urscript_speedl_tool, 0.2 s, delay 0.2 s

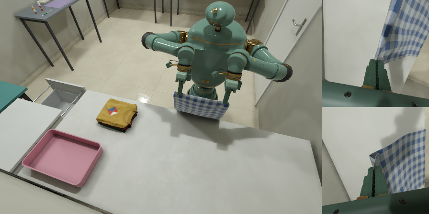R 80 648 617, -13 92 -37, 28 39 88, 2. L 304 644 544, -12 92 -38, 29 40 87, 2. Base. Camera 964, -3 78 63, 100 3 0

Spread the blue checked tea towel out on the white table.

speedl(in_tool([0.000, -0.002, 0.002, 0.00, 0.02, -0.01]), a=5) # right
rq_move(255) # right
speedl(in_tool([-0.001, -0.003, 0.003, 0.00, 0.00, 0.00]), a=5) # left
rq_move(255) # left
set_base([0.000, 0.000, 0.00])
